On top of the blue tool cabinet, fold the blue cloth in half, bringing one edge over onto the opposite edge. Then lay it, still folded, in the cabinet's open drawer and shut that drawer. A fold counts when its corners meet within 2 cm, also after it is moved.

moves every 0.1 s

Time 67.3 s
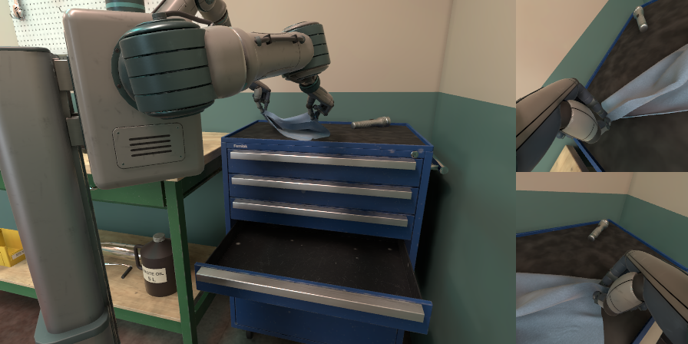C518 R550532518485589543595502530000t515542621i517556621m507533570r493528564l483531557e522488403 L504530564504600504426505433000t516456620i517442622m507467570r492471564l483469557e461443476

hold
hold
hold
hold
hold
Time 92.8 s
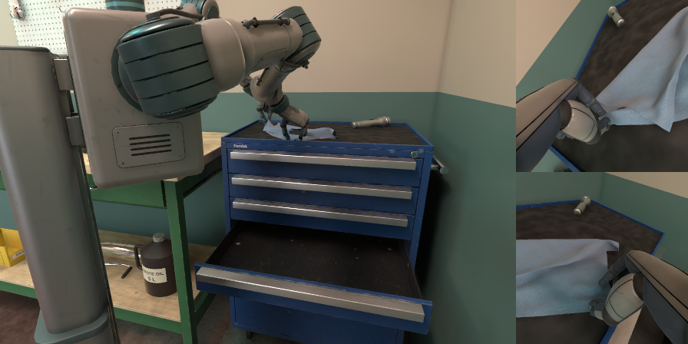C518 R532548511497591542600501505012t515526622i515570623m507536586r492531578l482532571e517482405 L507541571499600499412499452000t516456620i517441622m507467570r492471564l483469557e460455489

R500504500t500505499i500495499r500500499l501500500
R500505500t501514496i502487497m500499497r500499496l501500497
Rt502522493i503479495m500498496l502499496
Rt501521492i503480494m500498496r500499496
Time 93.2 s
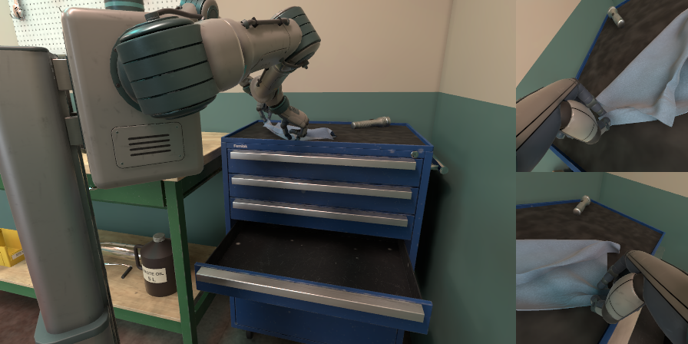C518 R532548511497591542600501505000t517537619i517558621m507535584r492531576l482532568e517482405 L506541571499600499412499452000t516455620i517441622m507467570r492471564l483469557e460455489

Rt501512495i502488496m500498496r500499496l502499496
R499502500t500503500i500498500m500498496r500499496l501499496
R499503500t499500501i499501501m500499496r500499496l501499496
Rt499497502i499504502m500499496r500499496l501499496
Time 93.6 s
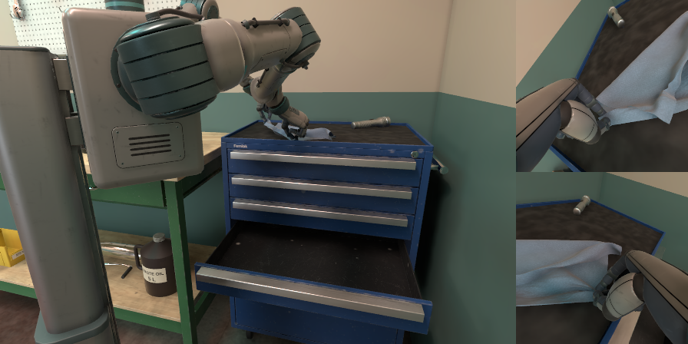C518 R532549511497590543600501505000t517541618i517554620m507533579r492530572l483530563e517482406 L506541571499600499412499452000t516455620i517441622m507467570r492471564l483469557e460455489

Rt499497502m500499496r500499496l501500497
Rt499501502i500501500m500499496r500499496
Rm500500498r500500497l500501500
Rt499500502i500501500m500501501r499501499l500501502
